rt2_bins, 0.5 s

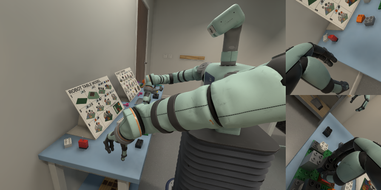R 422 -51 109, 0 0 -100, 15 99 0, 25, tips 13 20 104, 17 59 105, 3 58 105. L 445 372 132, 1 -1 -100, -91 42 -1, 46, tips 13 -10 104, 18 -68 105, 4 -69 105. Base. Camera 291 714 483, 19 -92 -33, -97 -22 5

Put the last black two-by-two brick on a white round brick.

0 122 196 120 128 128 174 222 128 128 128 128 128 128 128 128 128 128 128 128 128 128 128 108 128 128 128 128 128 128 128 128 128 128 128 128
